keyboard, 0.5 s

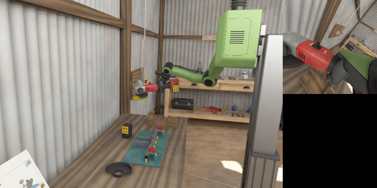R 147 336 1656, -8 100 3, -12 -4 99, 3, tips 15 35 122, 21 59 123, 4 47 122, -12 53 120. Base. Camera 1405, 0 21 98, 100 -2 0

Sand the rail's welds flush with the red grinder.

> a4 f19 s42 i2 q15 l4 x3
